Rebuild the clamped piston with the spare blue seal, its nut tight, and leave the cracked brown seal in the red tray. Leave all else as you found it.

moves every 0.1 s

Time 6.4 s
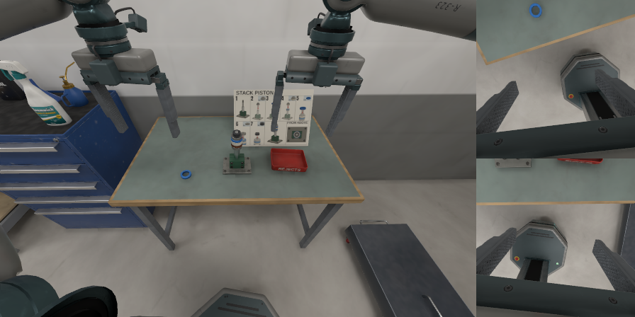C545 R542566340500600500599500486128e618512306 L446564336500600500599500486128e368519312 E508545

R501499499500500500460 L501499499
R499500500500502500460
R497502503500506500460
R492506510500512500469
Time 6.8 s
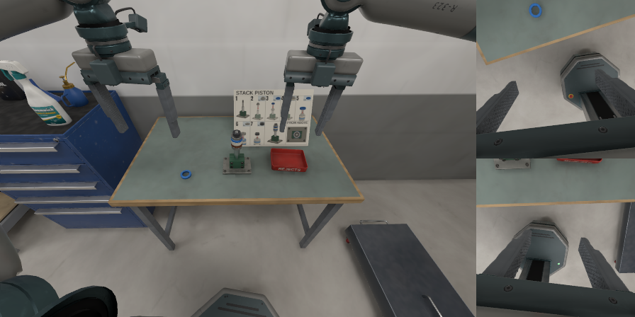C545 R541566341500600500598500482064e618512307 L446564336500600500599500486128e368519312 E508545

R486509518500518500500
R479512527500522500500
R474514534501524500500
R471515538501524500500
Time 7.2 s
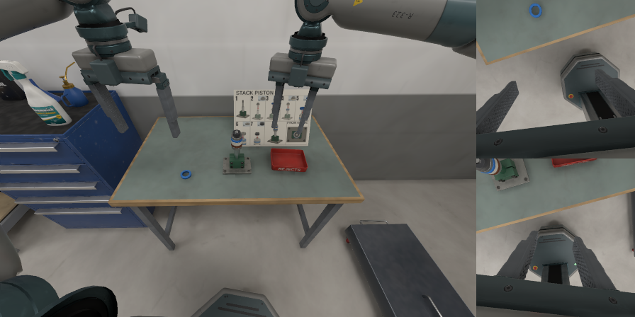C545 R534570350500600499591500459058e611512312 L446564336500600500599500486128e369519312 E508545

R470515540501524500500 L500499498
R469514541501524500500e458504521
R468514542501524500500e455504520
R468513542501524500500
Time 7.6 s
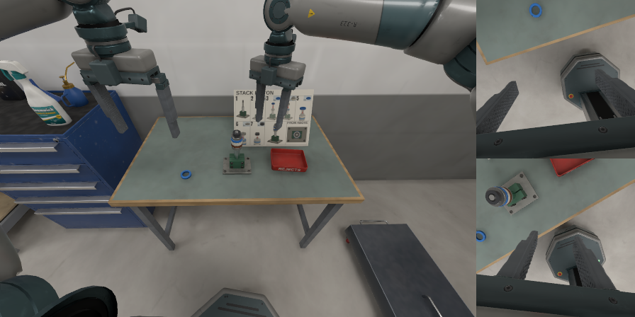C545 R523576364501600499576499435058e597514319 L446564336500600500599500486128e368519312 E508545

R469514541501524500500
R469514541502525501500
R469516541502525501500
R470518540502525500500
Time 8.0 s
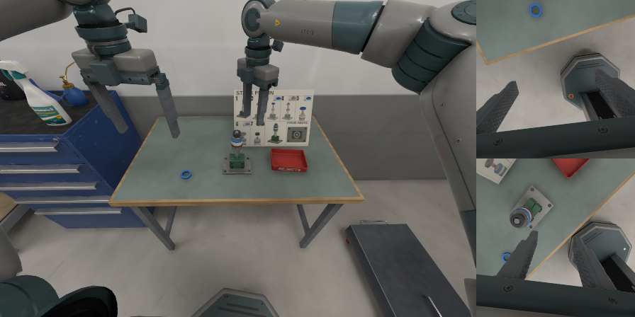C545 R513581378500600499554499416058e581517324 L446564336500600500599500486128e369519312 E508545

R471520539501524500500
R472525537501524500500
R474529535501524500500
R479534528502524500500
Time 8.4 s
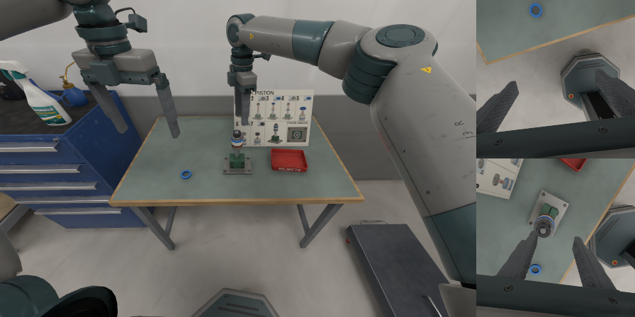C545 R504590391500600499529499404058e564524329 L447564336500600500599500486128e369519312 E508545

R486535520502524500500
R492531511502522500500
R497523504501518500500
R500514501501512500500
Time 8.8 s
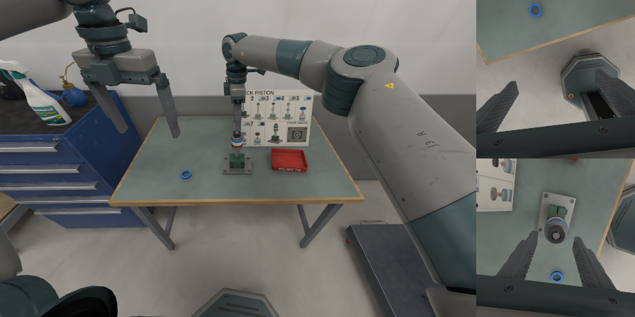C545 R500600395500600499505499400058e556531330 L447564336500600500599500486128e369519312 E508545

hold
hold
hold
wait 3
R502498497
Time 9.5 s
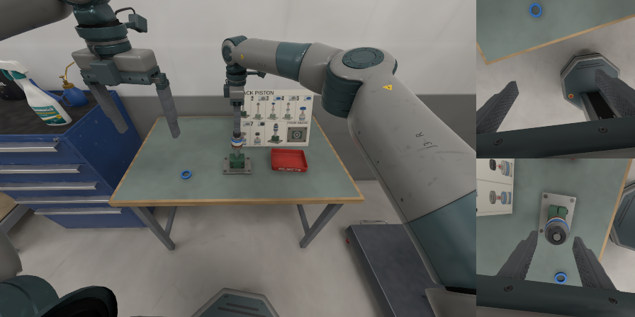C545 R500601395500600500502500400058e556532330 L447564336500600500599500486128e369519312 E508545

hold
R502498497
hold
hold
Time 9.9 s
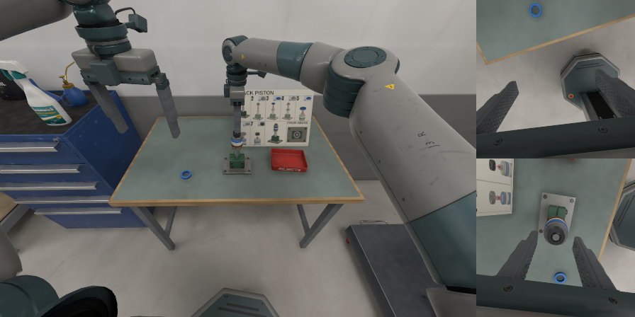C545 R501601395500600500502500400058e557531330 L447564336500600500599500486128e369519312 E508545

R501499498500507501500
R501499498500515500500
R502499498500527500500
R501499498500534500500
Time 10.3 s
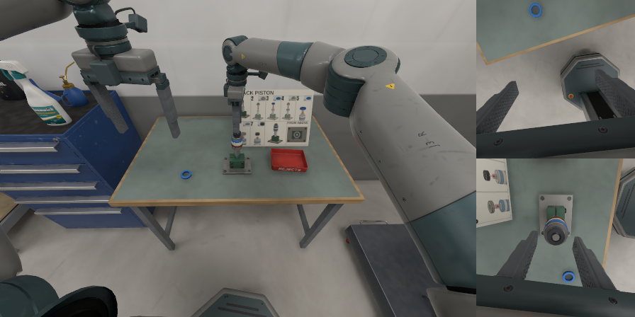C545 R501601395500600500483500401058e557531330 L447564336500600500599500486128e369519312 E508545

R501499498500534500500
R501499498500529500500
R500503498501521500500
R500509498501517500500
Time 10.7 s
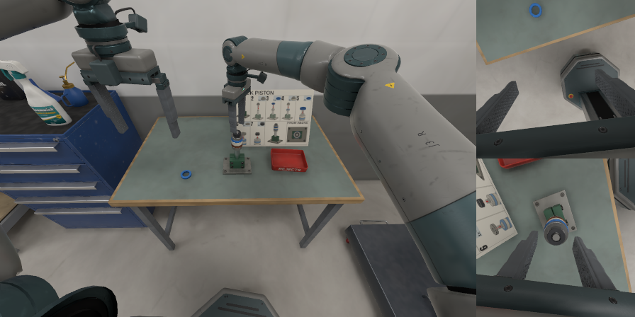C545 R501601395500600500452500412058e557531330 L447564336500600500599500486128e369519312 E508545

R500516498501517500500
R501521498500520500500
R501520498500519501500e497509502
R500516498500516501500
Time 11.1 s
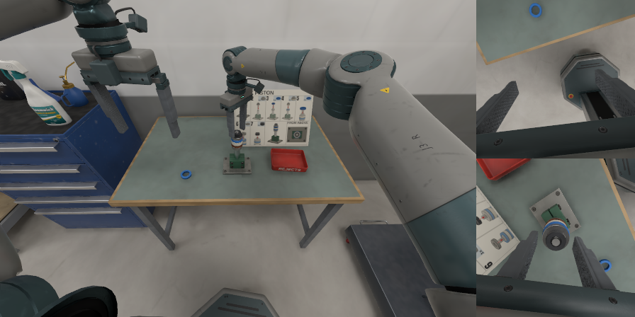C545 R500608395500600500435500424058e557533331 L447564336500600500599500486128e369519312 E508545

R501509498500510500500
hold
hold
hold
R501499499500500500462
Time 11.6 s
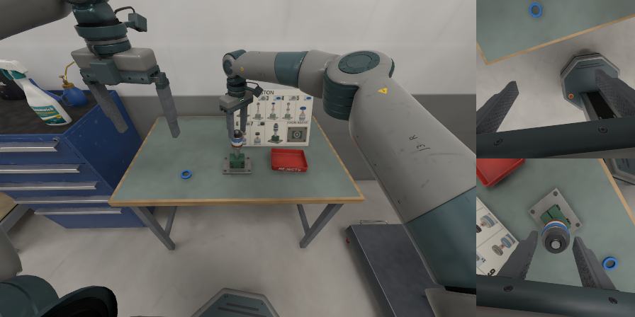C545 R500609395500600500430500429058e557533331 L447564336500600500599500486128e369519312 E508545

hold
hold
hold
R501499499501498500500
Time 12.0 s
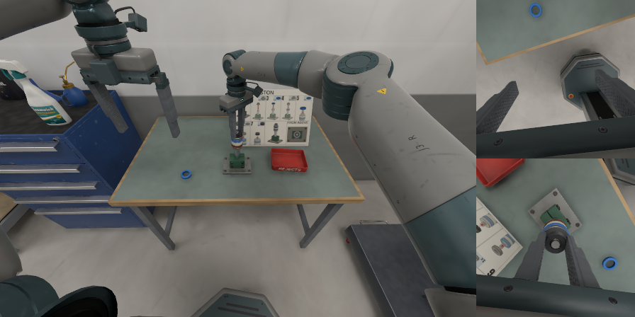C545 R500610395500600500430500429032e556533331 L447564336500600500599500486128e369519312 E508545

R501499499501489500500
R501499499501476500500
R501499499500457500500
R501499498500443501500
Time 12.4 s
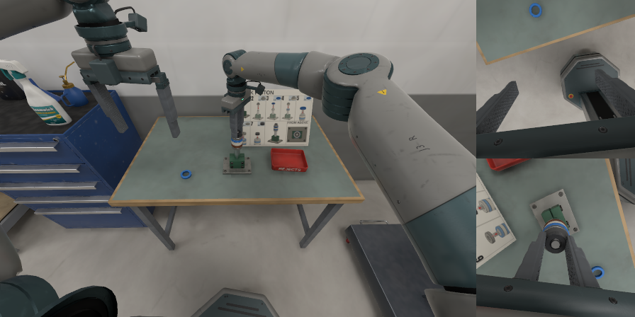C545 R500610395500600500455500411032e557534331 L447564336500600500599500486128e369519312 E508545

R501499498500434501500
R501499498500431501500
R501499498500430501500
R501499498500429501500
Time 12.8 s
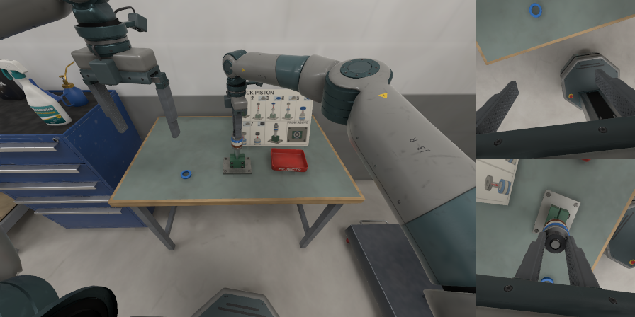C545 R500609395500600500532500405032e558536331 L447564336500600500599500486128e369519312 E508545

R501499498500429500500
R501499497500429500500
R501499497500429500500
R501499497500430500500
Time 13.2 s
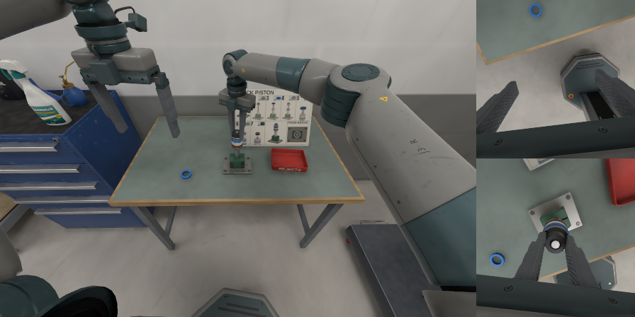C545 R500609395500600500591500458032e559538331 L447564336500600500599500486128e369519311 E508545

R501499497499430500500
R501499497499431500500
R501499497499440500500
R502499497499453500500e496502499
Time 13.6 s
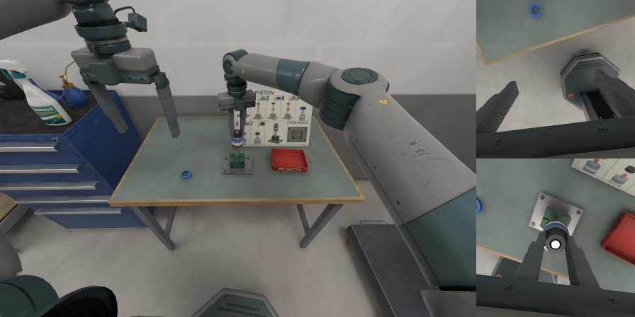C545 R500609395500600500595500532032e559540332 L447564336500600500599500486128e369519312 E508545

R502499497499472500500
R502499497499486500500
hold
hold
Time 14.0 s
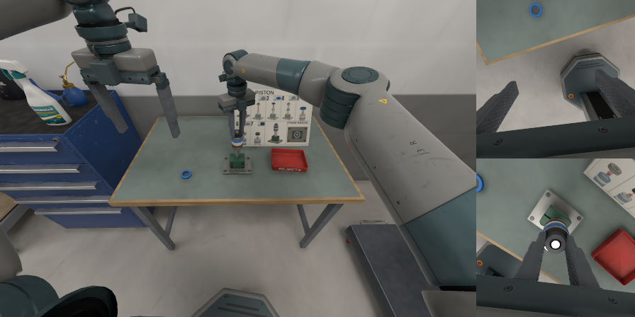C545 R500609395500600500587500549032e559540332 L447564336500600500599500486128e369519312 E508545

hold
R502499497500512500512
R502499497500525500500
R502499498500544500500
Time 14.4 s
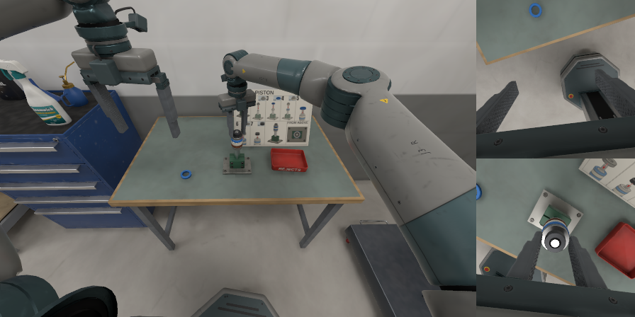C545 R500610395500600501594500534044e559539332 L447564336500600500599500486128e369519312 E508545

R501498498499557500500
R500499499499567500500
R500499498500570500500
R501499498500571500500
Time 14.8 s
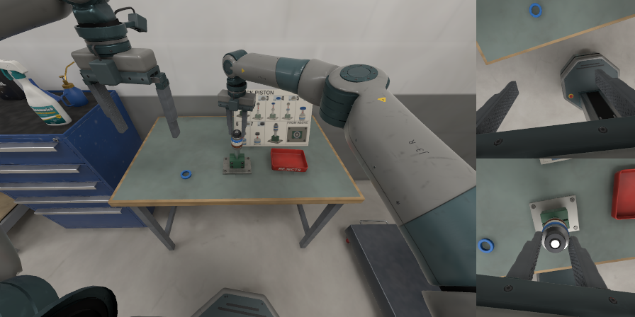C545 R500610395500600500592500461044e558539332 L447564336500600500599500486128e369519312 E508545

R501498498501571500500
R501499498500571500500
R501499498500571500500
R501499499500571500500e494495498
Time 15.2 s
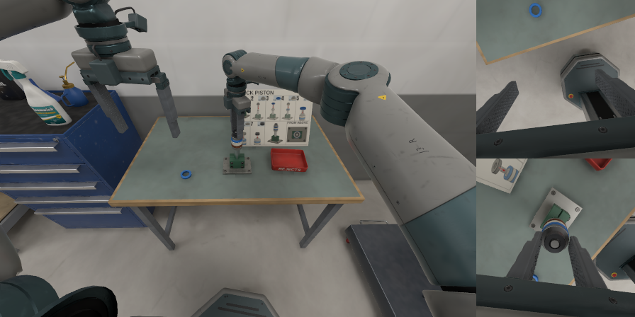C545 R500610395500600500534500406044e558537331 L447564336500600500599500486128e369519312 E508545

R501499499501571500500
R501499499501571500500
R501499498501571500500
R501499498500570501500
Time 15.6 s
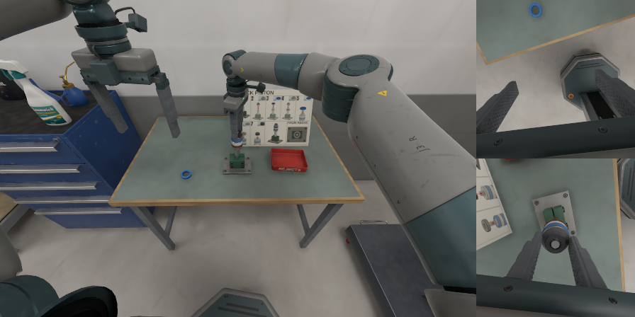C545 R500610395501600500455500411044e557535331 L447564336500600500599500486128e369519312 E508545

R501498498500570501500
R501498499500571500500
R501498499500571500500
R501499498500571500500
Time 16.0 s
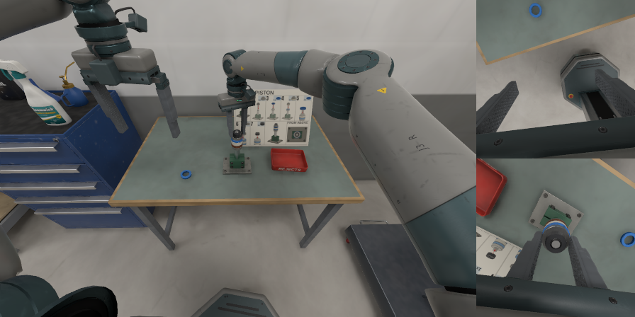C545 R500609395500600500404500472044e556533331 L447564336500600500599500486128e369519312 E508545

R501499498501571500500e493493499
R501499498500571500500
R501499499500571500500
R501499499500571500500
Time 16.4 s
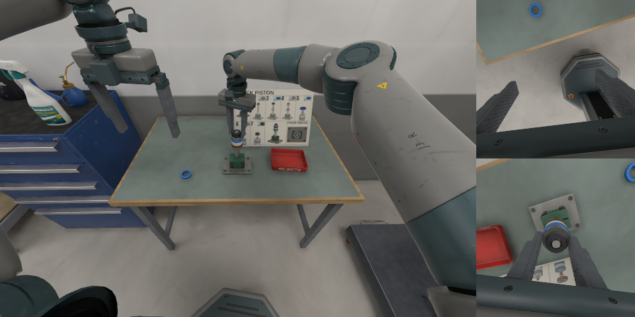C545 R500610395500600500414500551044e555530330 L447564336500600500599500486128e369519312 E508545

R501499498500571500500
R501499498500571500500
R501498498500571500500
R501499498500571499500
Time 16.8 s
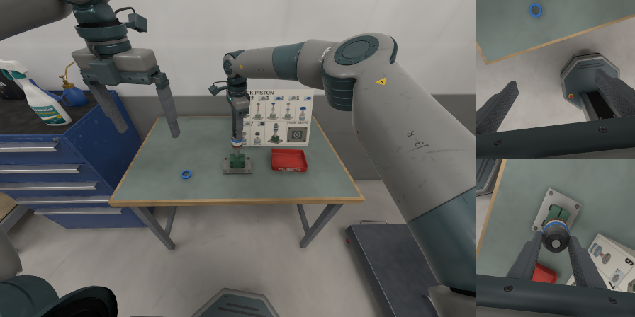C545 R500610395500600500479500598044e554527329 L447564336500600500599500486128e369519312 E508545

R501499498500569500500e488492497
R501499499500559500500
R501498499500546500500
R501499498500528500500
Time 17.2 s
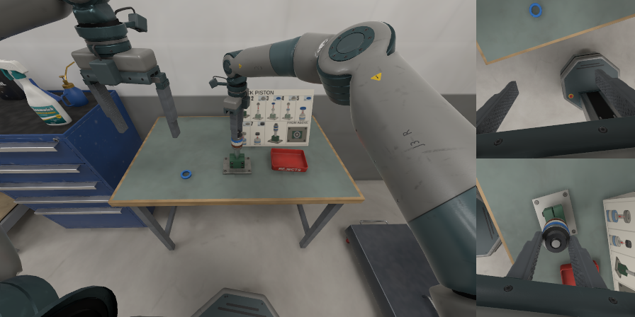C545 R500610395500600500543500590044e551524328 L447564336500600500599500486128e369519312 E508545

R501499499500514500500
hold
hold
hold
R501498498500500500476
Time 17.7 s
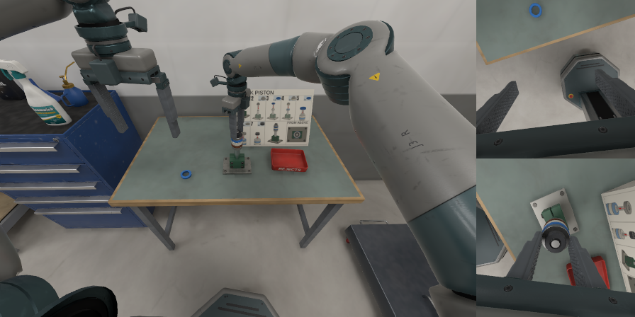C545 R500610395500600500550500587044e551523328 L447564336500600500599500486128e369519312 E508545

hold
hold
hold
R501499498500498500500
R501499498500488500500
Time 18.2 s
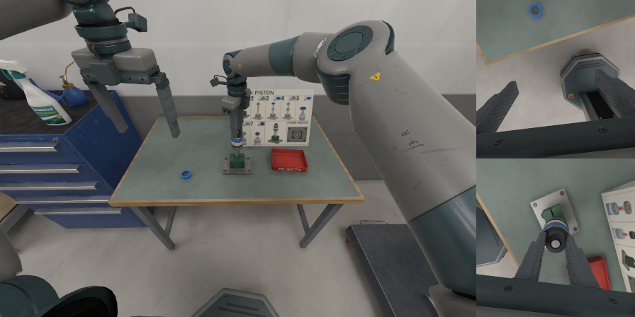C545 R500610395500600500549500587032e551523328 L447564336500600500599500486128e369519312 E508545

R501499498500475500500
R501498498500457500500
R501498498500443500500
R501498498500433500500
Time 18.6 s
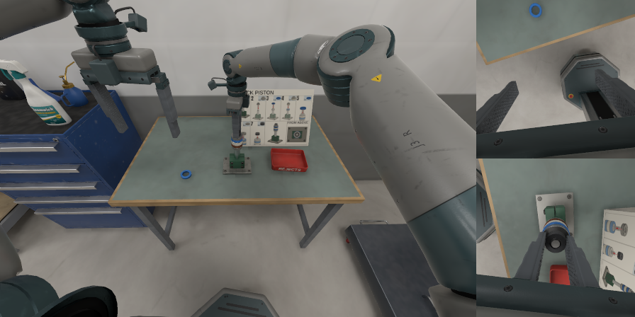C545 R500610395500600500511500599032e552525328 L447564336500600500599500486128e369519312 E508545

R501498498500430500500
R501498498500429500500
R501498498500428500500
R501498498500428500500
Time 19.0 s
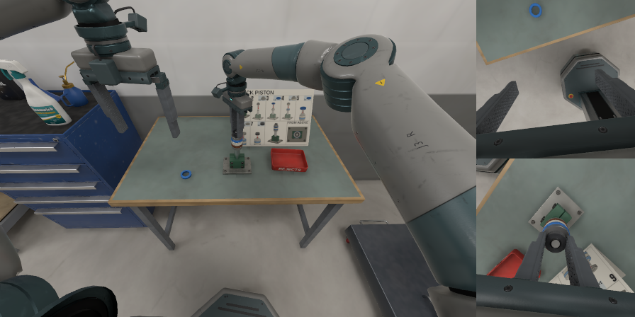C545 R500609395500600500435500576032e554528329 L447564336500600500599500486128e369519312 E508545

R501498498500428500500
R502498497500428500500
R502498497500428500500
R502498497500428500500
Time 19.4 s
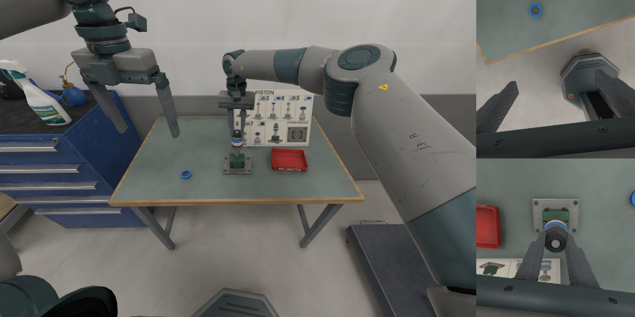C545 R500609395500600500400500503032e556531330 L447564336500600500599500486128e369519311 E508545

R502498497500428500500
R502498497500428500500
R502498497500429500500
R502498497500429500500e497508502
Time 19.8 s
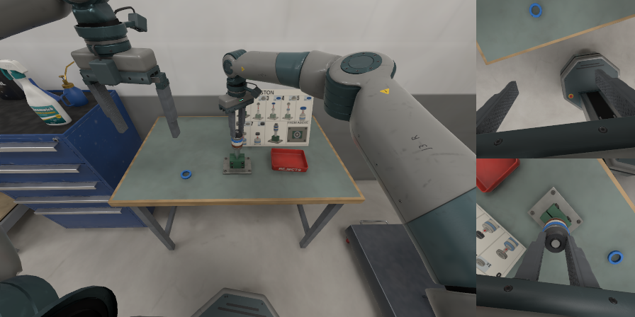C545 R500609394500600500430500429032e558534331 L447564336500600500599500486128e369519311 E508545

R502498498500429500500
R502498498500428500500
R502498498500428500500
R502498498500428500500
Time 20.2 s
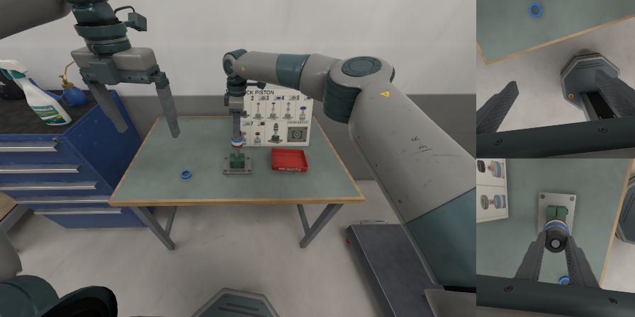C545 R500609395500600500505500400032e558536331 L447563336500600500599500486128e369519312 E508545

R502498498500428499500
R502498498500428499500
R502498498500428500500
R502498498500428500500
